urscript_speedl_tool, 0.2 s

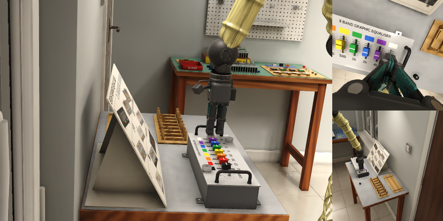R 178 423 1315, 0 100 0, -8 0 100, 0. Camera 517, 2 28 96, 100 -7 0

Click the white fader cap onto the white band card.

speedl(in_tool([-0.002, -0.002, 0.031, 0.00, 0.00, 0.00]), a=5)
rq_move(255)
